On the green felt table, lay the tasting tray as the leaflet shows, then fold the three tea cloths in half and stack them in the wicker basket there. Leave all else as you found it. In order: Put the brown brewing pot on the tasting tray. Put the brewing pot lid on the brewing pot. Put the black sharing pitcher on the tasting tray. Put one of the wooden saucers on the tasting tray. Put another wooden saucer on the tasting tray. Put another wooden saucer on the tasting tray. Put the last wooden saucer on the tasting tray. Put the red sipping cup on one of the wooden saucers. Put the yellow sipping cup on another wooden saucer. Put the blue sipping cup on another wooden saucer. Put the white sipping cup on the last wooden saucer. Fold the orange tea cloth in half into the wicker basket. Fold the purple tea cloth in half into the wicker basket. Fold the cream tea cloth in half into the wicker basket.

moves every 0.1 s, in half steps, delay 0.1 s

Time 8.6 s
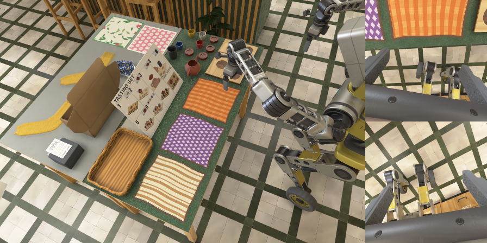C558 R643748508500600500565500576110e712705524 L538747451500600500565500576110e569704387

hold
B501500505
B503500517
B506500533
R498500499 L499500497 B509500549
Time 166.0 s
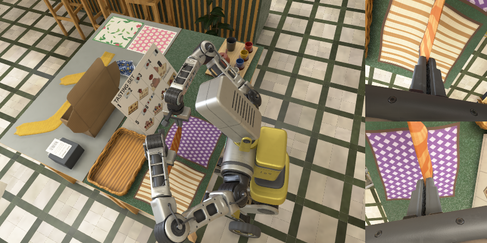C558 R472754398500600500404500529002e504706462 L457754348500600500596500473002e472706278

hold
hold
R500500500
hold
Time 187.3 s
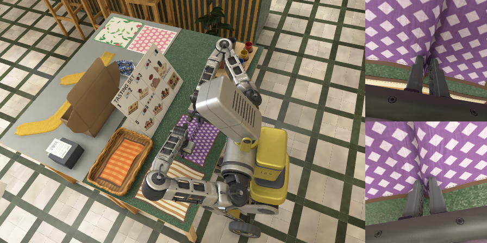C558 R496798427499600500410500543006e528730490 L473798381500600500590500457005e456717316

hold
hold
R499508502500500500497 L498506499500500500497
hold
hold
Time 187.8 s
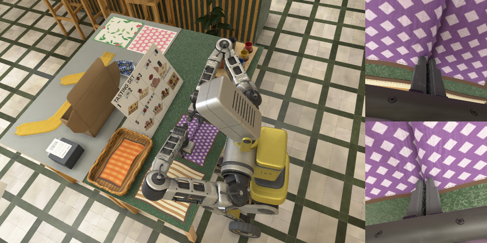C558 R496798427499600500410500543003e528730490 L473798381500600501590501457002e456717316

hold
R497506501502500501497
hold
R499506502500500500500
hold
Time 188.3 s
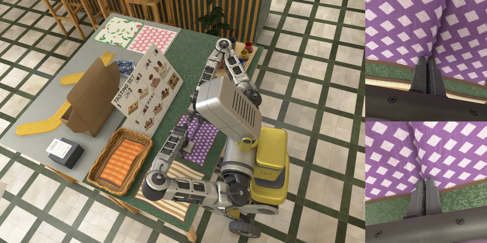C558 R496798427499600501410499543002e528729490 L473798381500600501590501457002e456717316

hold
R496498503 L498498499498500499500
R496488503 L498488499
R498480504e506486497 L501480498
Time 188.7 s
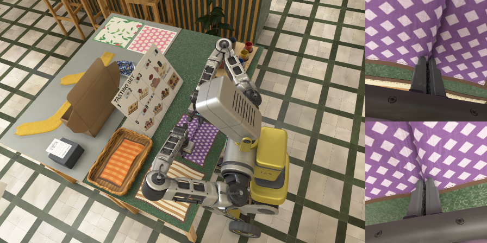C558 R495798427500600500410500543002e529729490 L473798381500600500590500457002e456717316

R499476502 L501476498500502500500
R499472502499498497500 L499472497
R499466502 L498466499
R500462500500500500500 L498462499
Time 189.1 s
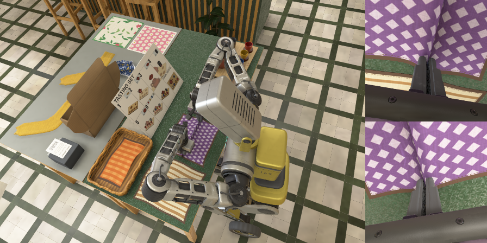C558 R495792427500600500409500543002e530726490 L473792381500600500590500456002e457714314

R500462500 L500462500
R499462502 L500462500
R499462502 L498462499e512480495
R500462500 L498462499
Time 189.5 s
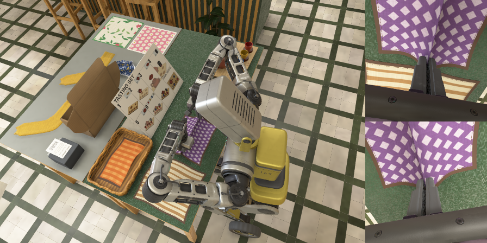C558 R495784427500600500410500543002e532723490 L473784381500600500590500456002e459711312

R502462501 L498462499
R501462503 L500462500
R499462502e505480494 L500462500
R500462500 L497462501
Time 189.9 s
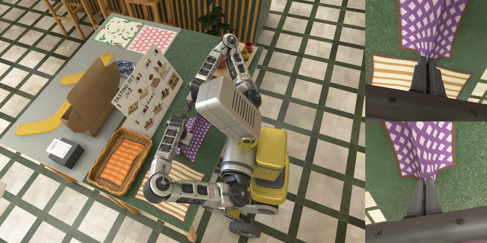C558 R495775428500600499410500543002e534720489 L473775381500600500590500457002e460707311

R500462500 L498462499
R494466499 L495466497
R490470497 L489470494
R489472494502500501500 L486472493
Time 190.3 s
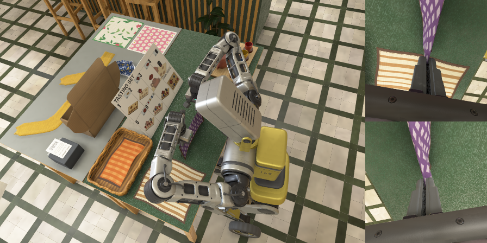C558 R494768427500600500410500543002e533717488 L472768381500600500590500457002e462706309

R488472493 L488470493499500502500
R488472493 L488472493e511486492
R488472496 L487472495
R489472494 L488472493
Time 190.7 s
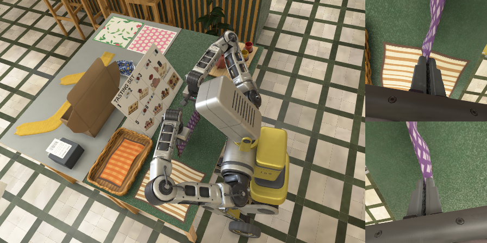C558 R492761426499600500410499543002e531714485 L470761379499600500590500457002e463703308

R489472494502500501500 L489472494501500503500
R493482496 L493482496
hold
hold
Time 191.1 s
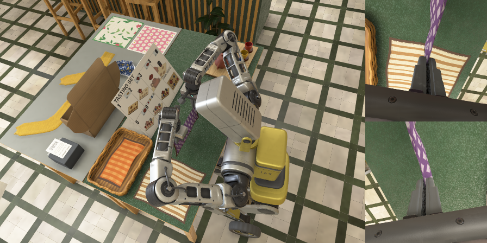C558 R490757425499600501410498543002e530712484 L468757378498600500590502457002e464703306

hold
hold
R485496485501500503500e489484487 L483496484502500501500
R468490470e473474474 L468490470501500503500
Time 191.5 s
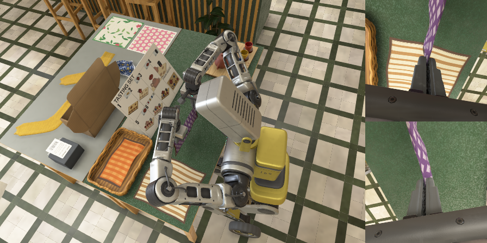C558 R490757425498600501410498543002e529711483 L468757378498600500590502456002e464703305

R461486462503500504500 L461488459503500504500
R462486464502500505500 L461488462502500505500
R462486464502500505500 L463488463502500505500
R462488464502502505500 L463488463
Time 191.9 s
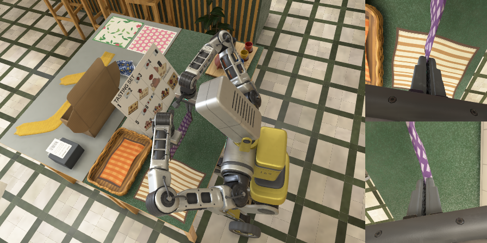C558 R482754417495600502410495543002e521706476 L460754371496600502590505457002e464705296

R462488464 L461488462503500504500e510504464
R462488464502500505500 L461488463502498505500
R462486464 L461486463502498505500
R461488466502500505500e473482461 L461488463502500505500
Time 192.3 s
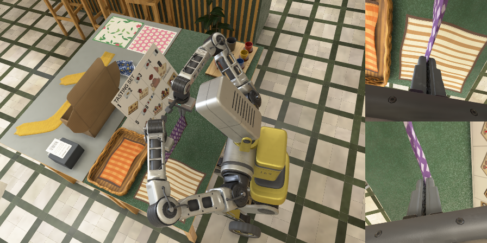C558 R474751409492600504410491543002e514703468 L451751363493600504590508457002e466707289

R459492467503500506500e474484459 L460492465502500505500
R456496468503500506500e471488460 L457496466502500505500
R452498470503500506500e471494460 L454500467502500505500
R452500470503500506500e471496460 L452500466503498508500
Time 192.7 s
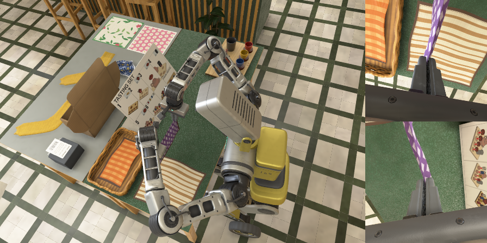C558 R465750402489599505410487543002e508700459 L443750355489599506590512457002e467709283

R453500469503500506500e471498460 L454500467503498508500
R453498469503500506500e474498459 L453498469503500506500
R452500470503500506500e475498457 L453500469502500505500
R452500470503500508500 L454500467501500507500
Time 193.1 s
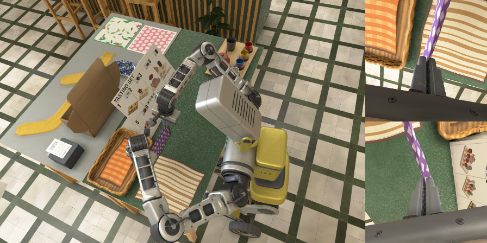C558 R455750395484598508411483542002e502699450 L433750348485599508589517458002e468712279

R452498470503498508500 L454498467503498508500
R451498472503498506500 L453498469503498508500
R448500482504500509500 L450500478504500509500
R447500493507500513500 L447502490505500512500
